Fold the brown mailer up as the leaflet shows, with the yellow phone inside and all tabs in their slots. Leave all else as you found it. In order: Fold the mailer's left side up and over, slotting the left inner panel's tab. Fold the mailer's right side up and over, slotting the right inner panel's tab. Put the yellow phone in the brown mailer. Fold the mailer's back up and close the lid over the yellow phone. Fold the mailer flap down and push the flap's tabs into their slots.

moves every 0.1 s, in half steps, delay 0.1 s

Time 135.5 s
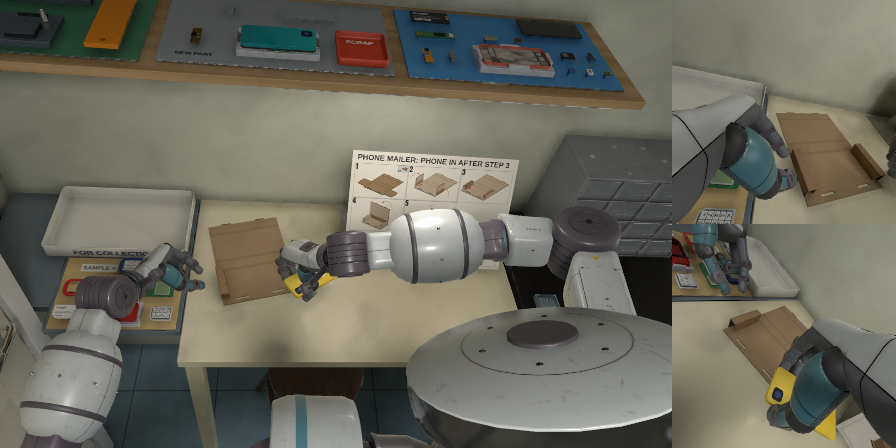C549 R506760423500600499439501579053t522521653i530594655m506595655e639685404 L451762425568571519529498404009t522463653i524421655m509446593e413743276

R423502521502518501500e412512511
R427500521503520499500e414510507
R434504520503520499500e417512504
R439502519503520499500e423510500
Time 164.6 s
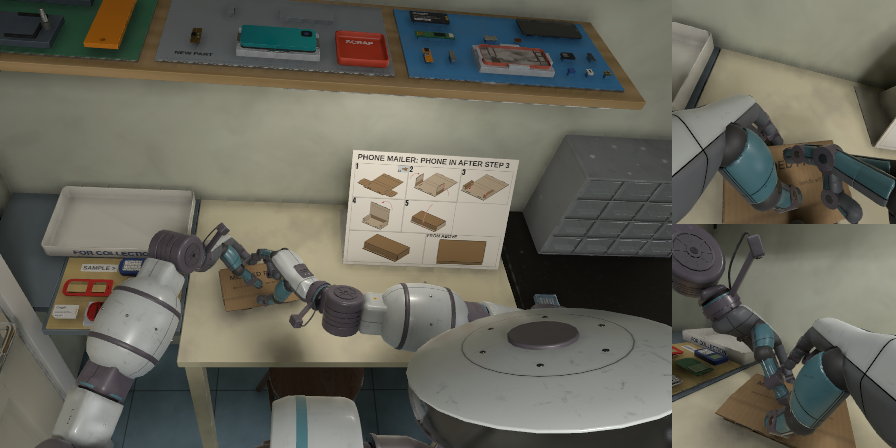C549 R486763426439576522471452583045t523514653i522604654m509554593e642736384 L483770437573568490522463410044t521486653i521398654m509446593e417746309

R497540501t498496500e496524483 Li501501501
R495538502t496493500e496524483
R495532502t495490500e495522485 L498502499
R497524503t493493500e496518488
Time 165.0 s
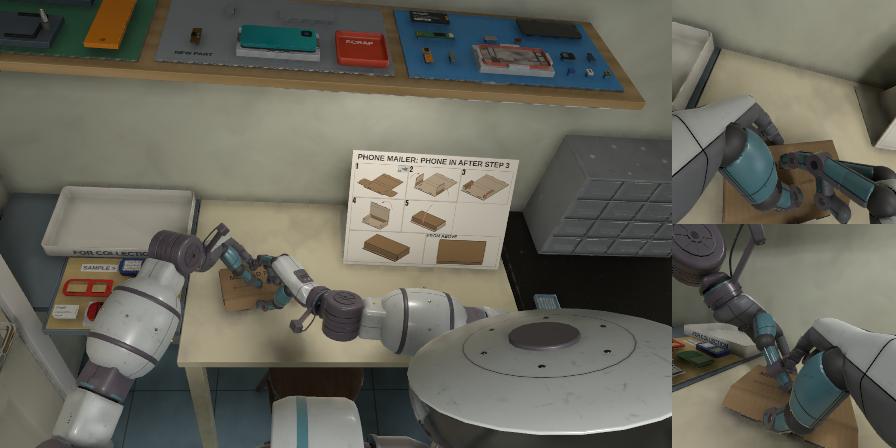C549 R486768426439576522471453583046t525513653i522604654m509554593e642738382 L483770436573568490523463410044t521486653i522397655m509446593e417745309

R500514504e498512493
R499510508t494494500e497508497 L501502498i499502500
R497504514t493495500e496502499
R496500516e496498500 L501502498i499503500
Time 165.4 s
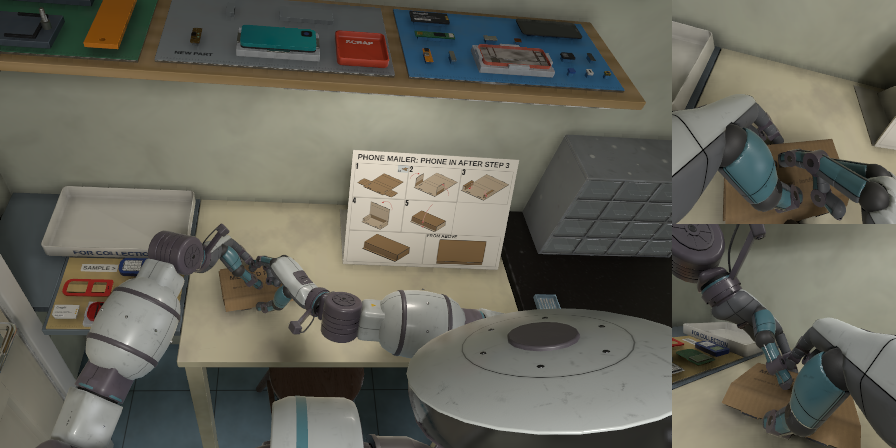C549 R486769426439576522471453583048t524511653i522604654m509554593e642739381 L483770436573568490523463410045t521486653i522396655m509446593e417746308

R499500514t493498500e497498501
R499502514t493501500e497500503 L501502496i500504500
R499502519t493504500e497500503 L501502496i500505500
R499504519t493507500e497500501 L502502494
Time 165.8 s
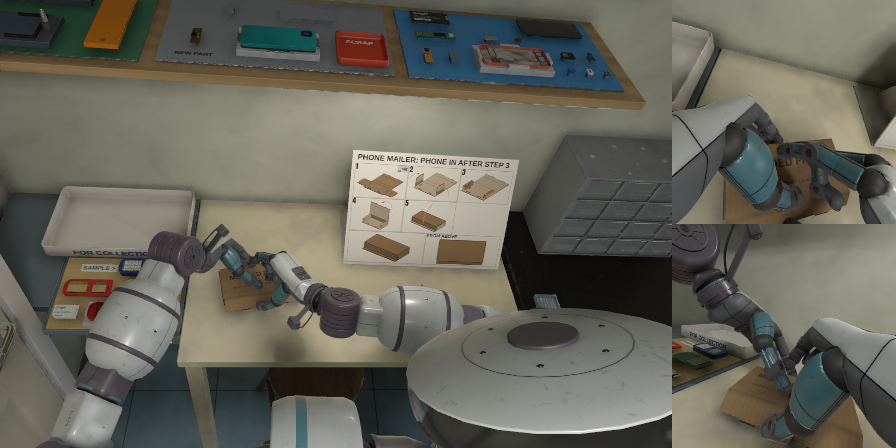C549 R485768428439576522471453584056t522503653i522604654m509554593e641738382 L483770436573568490523463410045t521486653i521395655m509446593e417745308

R499504519t493509500e498500499 Li500507500
R500506517t493512500e498502499 L502504494
R501506515t494514499e498502499 Li500511500
R501506513t494516499
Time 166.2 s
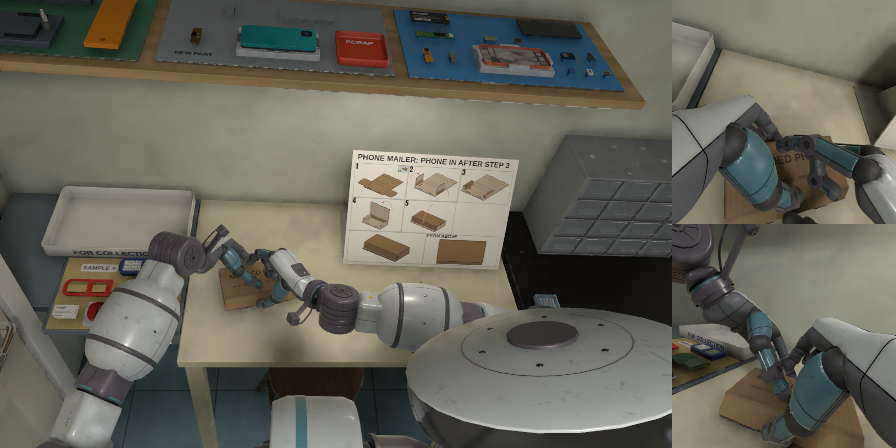C549 R485768430439576522471453584057t522502653i522604654m509554593e640737383 L483770436573568491523464410046t521486653i521392655m509446593e417745308

Rt494518499 Li500513499
Rt495519500 Li501515499m499500499
Rt496520500 Li501516499
Rt496521499 Li501517500
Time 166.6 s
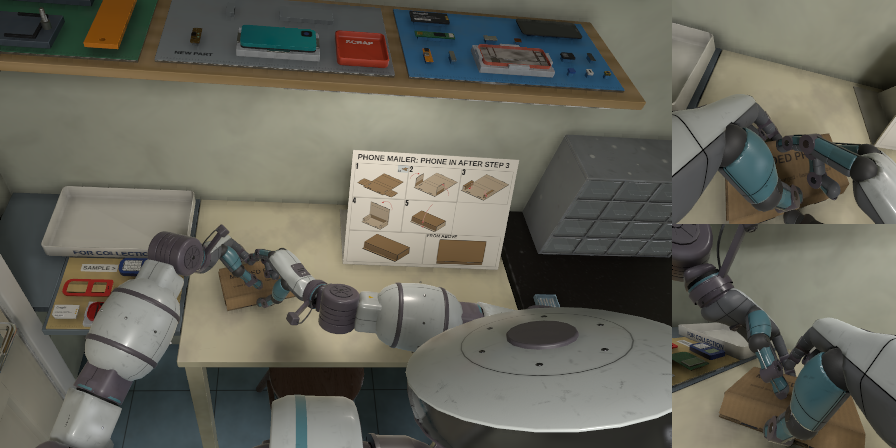C549 R485768430439576522471453584055t520505653i522604654m509554593e640737383 L483770436572568491523464410047t522486653i521392654m508446593e417745308

R500500511t497522499 L503504493i501518500
Rt497523499 Li501519500
Rt497523499 Li501521499m501500500
Rt498524499 Li501522499
Rt498525499 L505504491i501523499
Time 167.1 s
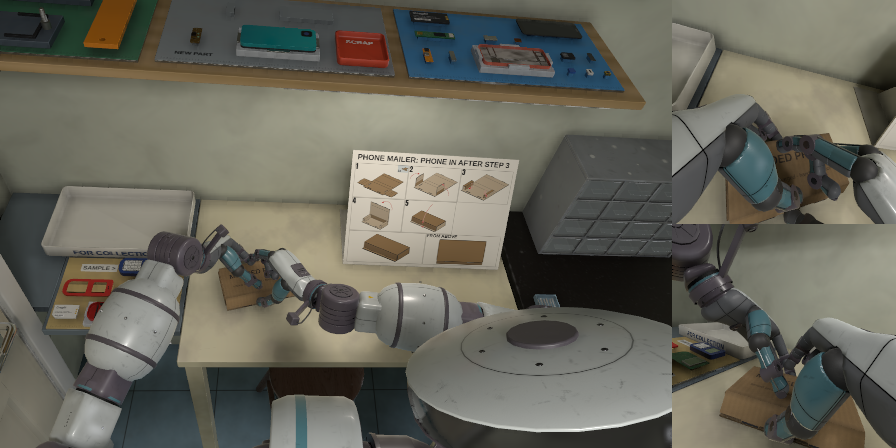C549 R485768430439576521471453584053t520506653i522604654m509554593e640737383 L483770436572568491523464410047t522486653i521392654m508446593e417745307

R501498513t498526499 Li502524499
R501498515t499526498 L506504490i502525499m500500501
R501498515t499525498 Li502524498
Li502524498
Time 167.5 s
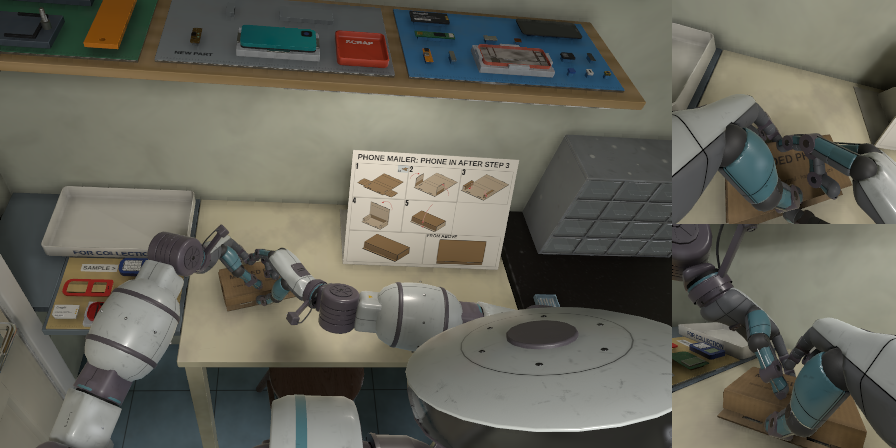C549 R485768431439576522471453584049t520510653i522604654m509554593e640737383 L483770436572568491523464410045t522486653i521394654m509446593e417745307

Rt498524498 Li502525498
Li502526498
hold
Rt498525498 Li502526498
R500500511 L505506491502502501500i502527498
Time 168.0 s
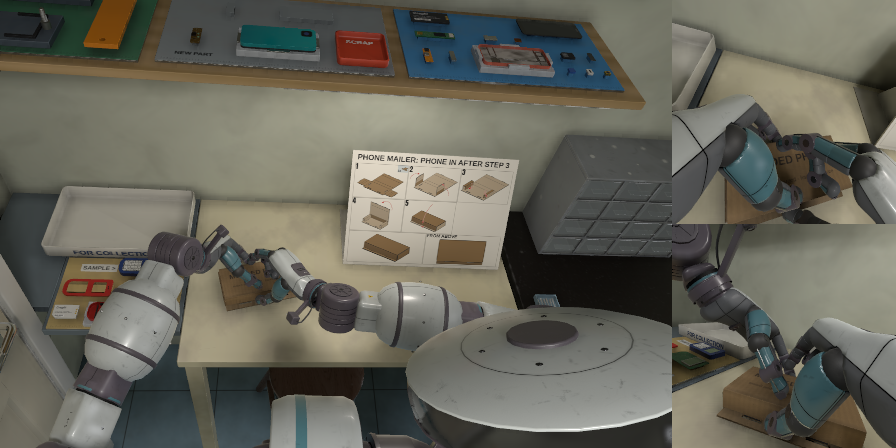C549 R485768431439576521471454584049t521510653i522604654m509554593e640737383 L483770436572568491523464410045t522486653i521395654m509446593e417745307

R502502507 L504510495510502502500i502527497
R502502505 L504510495512502502500
R502502505t497524497 L504510495510502502500
R502500505 L504510495506500502500m500499500
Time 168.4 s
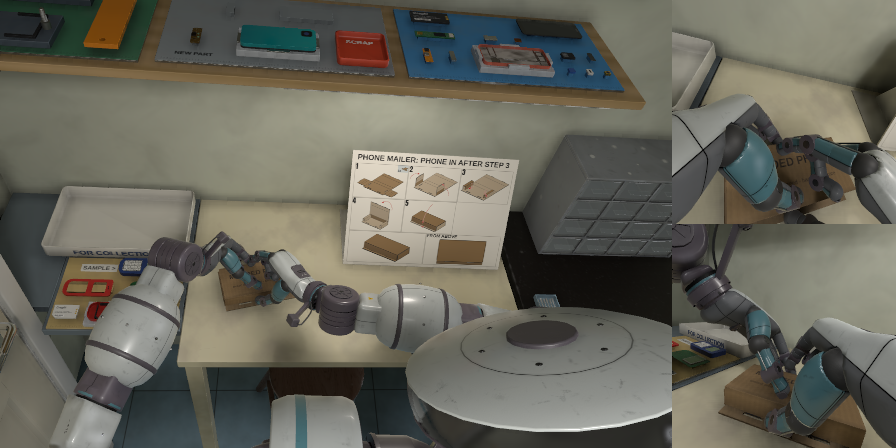C549 R485769430439576522471453584045t521514654i522604654m509554593e640738383 L482771437571570496523472407043t522487653i521400654m509446593e417746305

R502500505t498521497 L503510497502500501500t498499500
R503498508t498519497 L505510498t497497500i502519498
R503498508t499517498 L505510498m499500500
Rt499516498 Lt496495499i502516498
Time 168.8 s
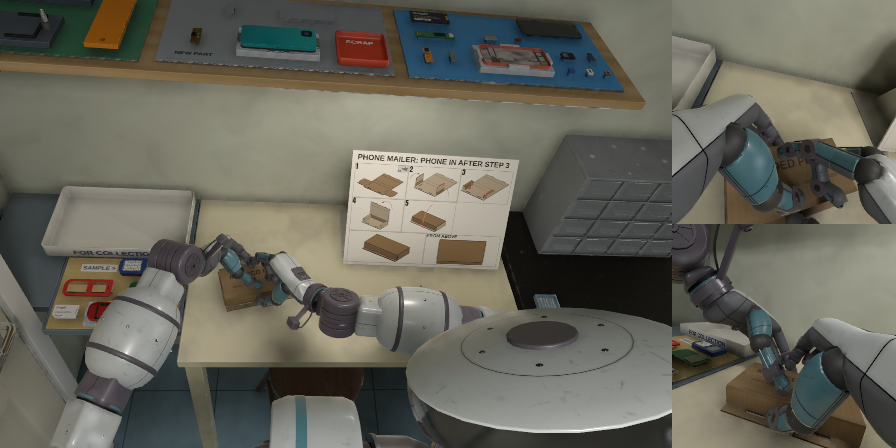C549 R485770429439576522471453583042t520517653i522604654m509554593e640739382 L482771437571571497523473406045t524490653i521403655m509445593e417747304

Rt499515498 L504508495t495494499i502515498
Rt499513498 Lt495493499i502513498
Rt500512499 Lt495492500i502512499
Rt500511499 Lt494491500i501511499m501500501
Rt500510499 Lt494490500i501510499
Rt501509499 Li501510499
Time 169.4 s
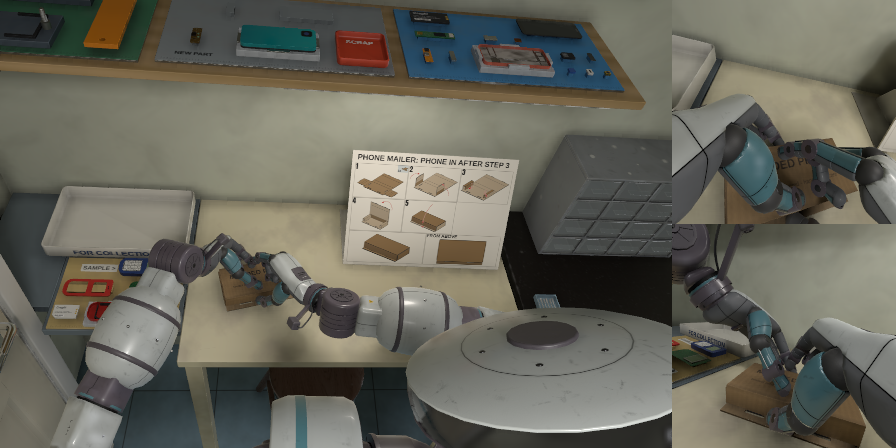C549 R485770429439576522471453583042t521517653i522604654m509554593e641739382 L482771437571570497524473407045t523489653i521403655m508445593e417747305

Lt494490499i502509499m500501500
R500498504t501508500 Lt493490499i502509499
R501498503t502507500 L503506497t493490499i502508499
Rt502506500 L503506499500500500500t492490499i501508499
Rt502505500 L503504499498502499500t492490499i501507499m500500499
Rt502504500 Lt493490499
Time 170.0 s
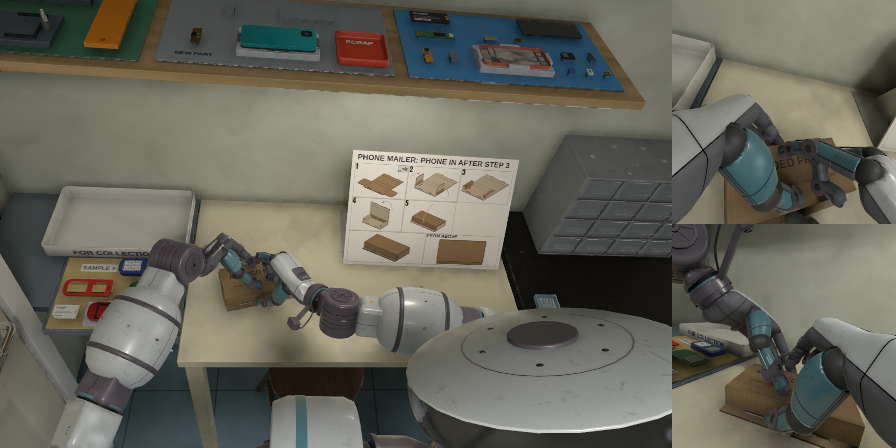C549 R485769429439576523471452583043t522516653i522604654m509554593e641739382 L483771437571570497523472407043t522487653i522401654m508446593e417747305

Rt502504500 L500504500500500500500i501506500
Rt502503500 L501506498500500500500
Rt502503500 Li501505500
Rt501502500 L503506499504500501500t496495499
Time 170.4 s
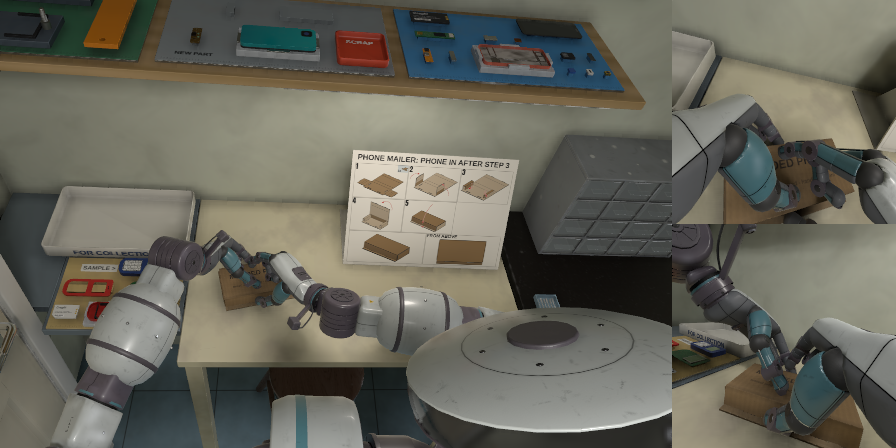C549 R485769429439576523471452583044t524515653i522604654m509554593e641739382 L483771437572570495523470408039t519483653i522400654m508446593e417747306

L503508497507500503500t497496499i501505500
Rt501501500 L501508496507502503500
L501510496t498497500i500504500
R499500502t500501500 L503510499504500501500t498498500
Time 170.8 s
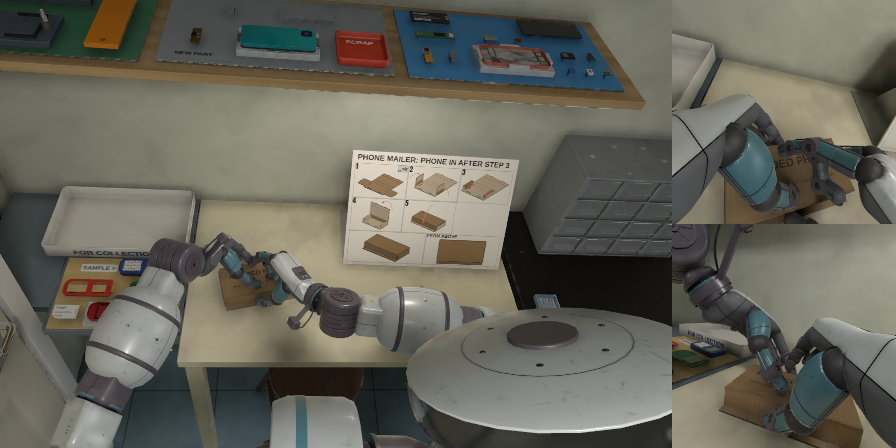C549 R485769429439576523471452583045t525514653i522604654m509554593e641739382 L483771437571570497523472407039t520483652i522400655m508446593e417747305

Rt499500500 Lt498499500i500504500
Lt499499501i500503500
R500500500t500499500 L503510497506500502500t499500501
R500498500t500499500 L503512497507500503500i500502500
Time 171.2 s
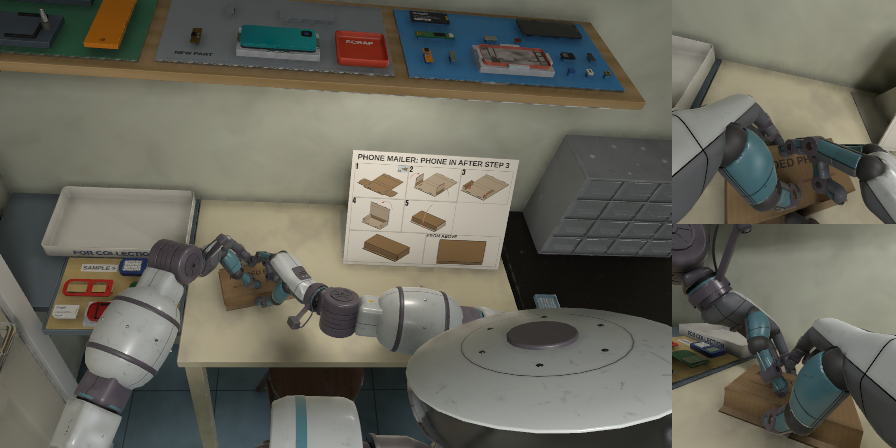C549 R485769429439576523471452583046t524513653i522604654m509554593e641739382 L482771437571570497523473406040t521483653i522400655m508446593e417747304

L503512497507500503500t499501500
R500500500t498499500 L505512498
Rt497499500 Lt497501500i499501500
hold
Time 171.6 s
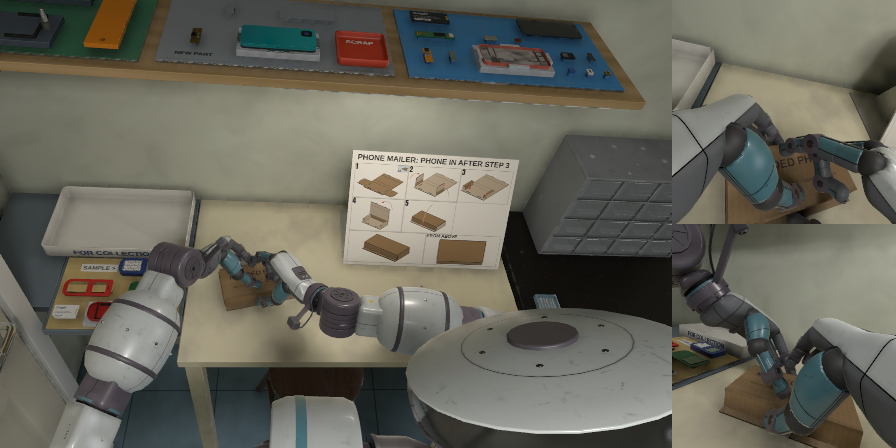C549 R485769429439576523471452583047t523512653i522604654m509554593e641739382 L482771437570571499523476406042t525485653i522400655m508446593e417747303

Lt496501500i499500500
hold
R502500501 Li500499500
R502498501
R502498501
Lt495501500i500499500
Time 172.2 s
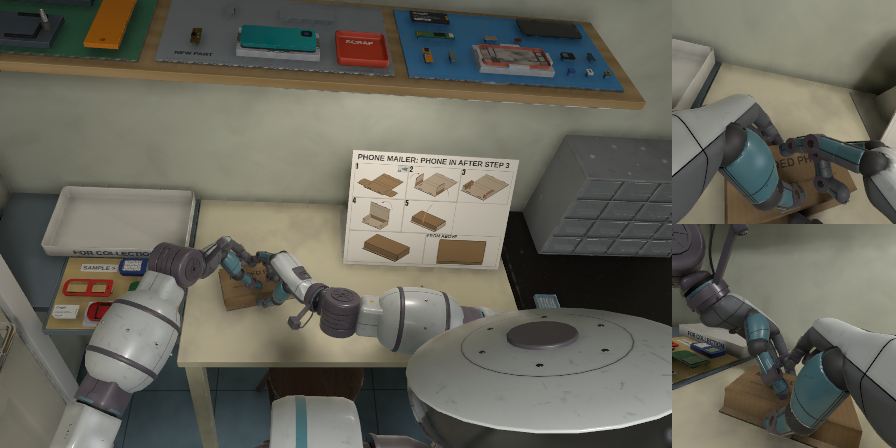C549 R485769429439576523471452583047t522512653i522604654m509554593e641739382 L482771437570571499523476406043t525486653i521399655m508446593e417747303

hold
hold
R501498498 L503498503492498499500
R502496494 L502486507483498495500
R506492490e508494501 L500470511486500497500
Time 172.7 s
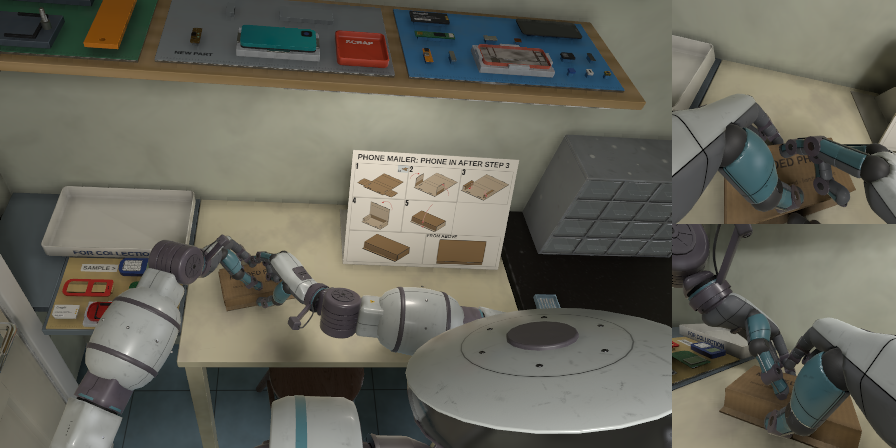C549 R486768429439576523471452583047t522512653i522604654m509554593e641739382 L483771437571570496523471407044t521487653i521398655m508446593e417747304

R514488482t500498500i500501500e517490500 L495458507496500500500t500502500i500498500
R532474472496496499500t500495500i500505500e539476504 L491440490509500504500t501505500i501494500
R550460466493492497500t500492500i500508500e559458508 L487428473519500505500t501508500i500491500
R559444469493488497500t500490500i500510500e569436516 L480424464524500505500t500509500i500491500
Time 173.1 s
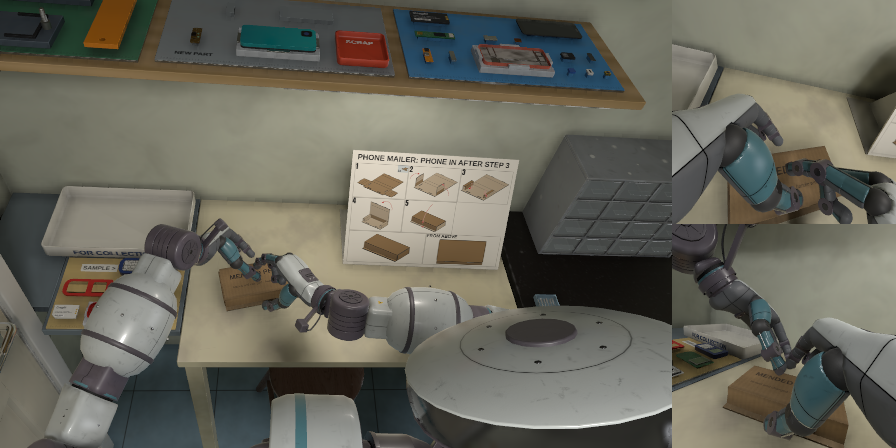C549 R491764424439577521470454583052t522509654i522608655m509554593e645737382 L481761437571570496523472407050t521490653i521394655m508446593e415744308

R558436473491486496500t500490500i500509500e570422519 L471428463524502505500t500506500
R557432479491486496500e570414519 L467440464520502504500
R556432483493484497500e568412514 L467448464517500505500
R550442487496486499500e562424507 L471462465514500503500
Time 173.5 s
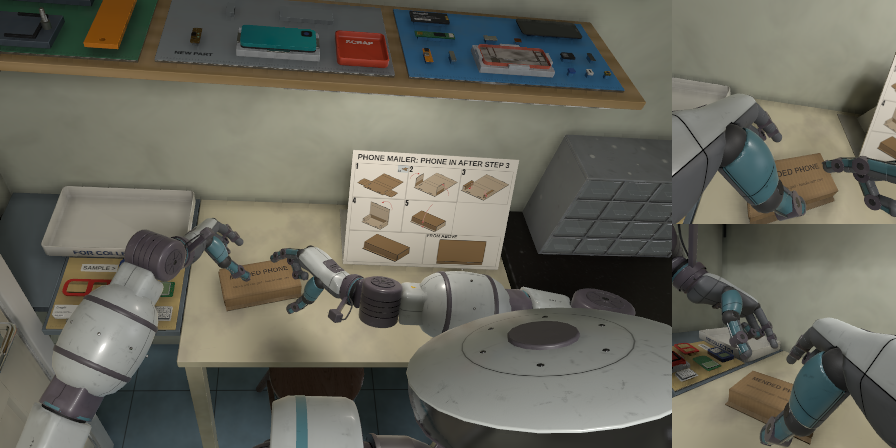C549 R503751418439579511462458582068t522498654i521618655m509554593e660723385 L475746430568573508524488404060t521497654i521387655m508446593e409737296

R542452491498488499500 L477472472510502502500
R524474494 L487486484
hold
L499502502500500500500
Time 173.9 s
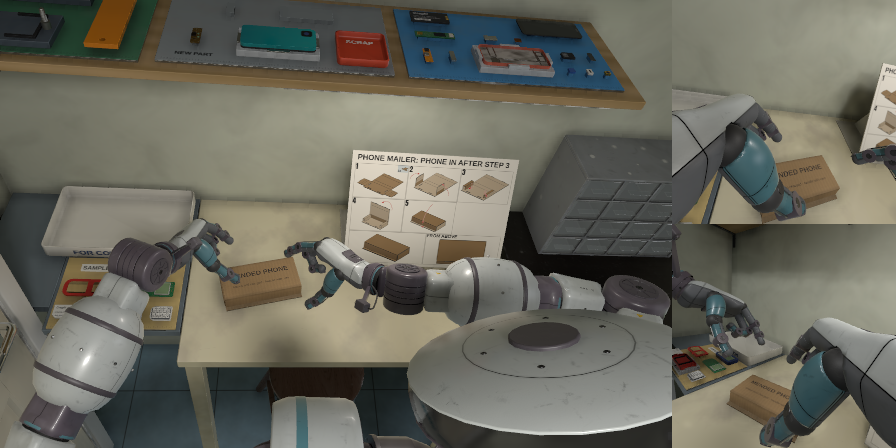C549 R510743416439579507456459580069t522497654i521618655m509554593e670711385 L471741425567573513524495403061t521497653i521387655m508446593e406735287

R499500502
hold
hold
hold
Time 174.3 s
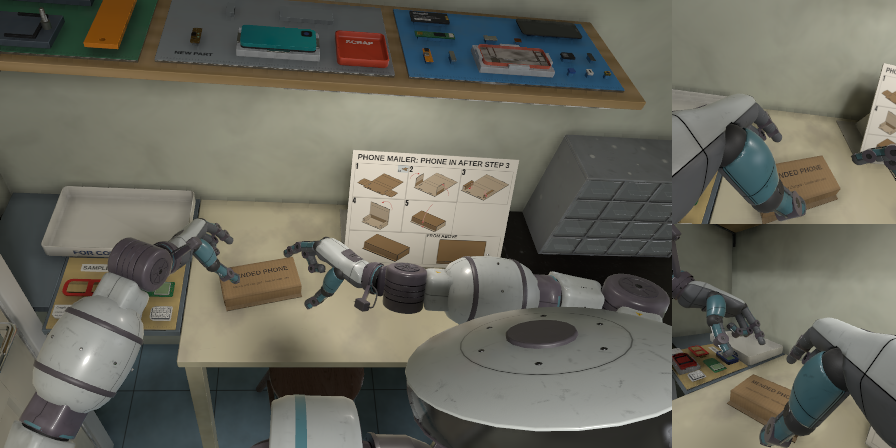C549 R510743416439579506456460580069t522497654i521618655m509554593e670710385 L471741425567573513524495403061t521497653i521387655m508446593e406735287

L501500498
hold
L503500499
hold
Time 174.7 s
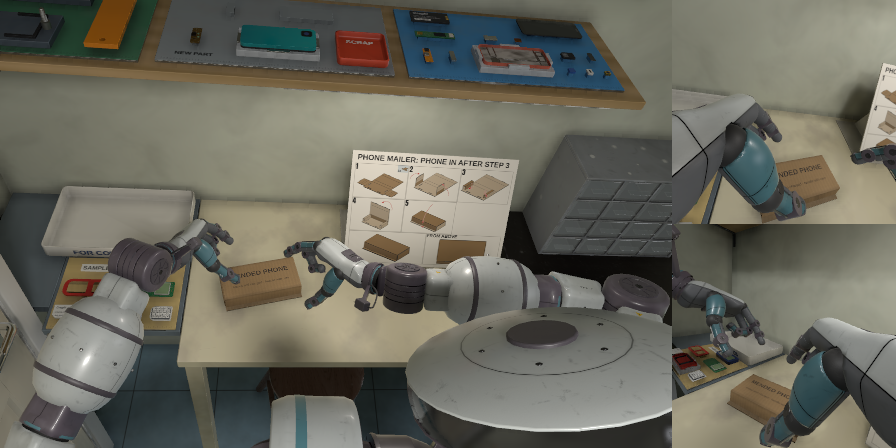C549 R510743416439579506456460580069t522497654i521618655m509554593e670710385 L471741425567573513524495403061t521497653i521387655m508446593e406735287

hold
hold
hold
hold
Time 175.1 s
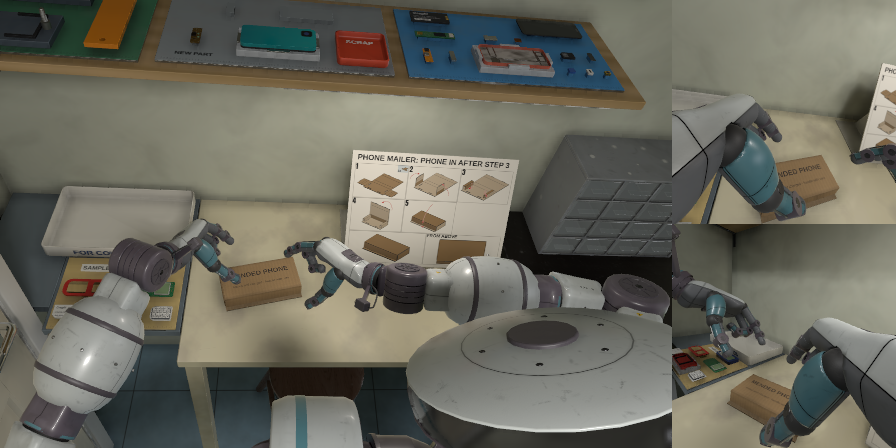C549 R510743416439579506456460580069t522497654i521618655m509554593e670710385 L471741425567573513524495403061t521497653i521387655m508446593e406735287

hold
hold
hold
hold
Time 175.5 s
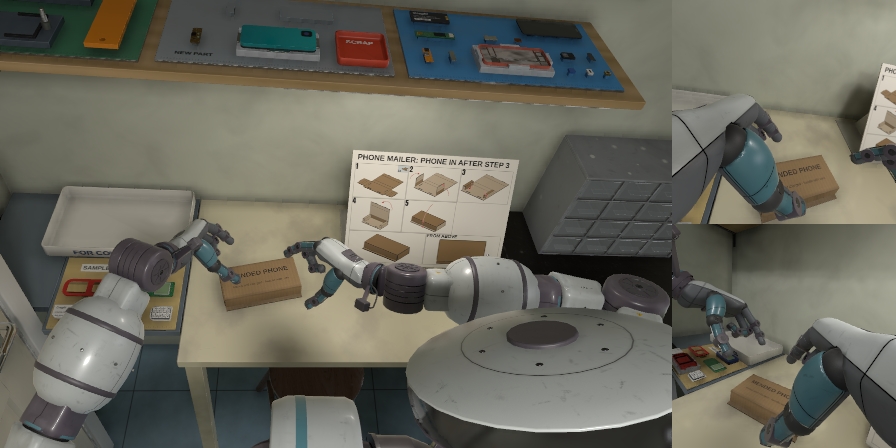C549 R510743416439579506456460580069t522497654i521618655m509554593e670710385 L471741425567573513524495403061t521497653i521387655m508446593e406735287

done
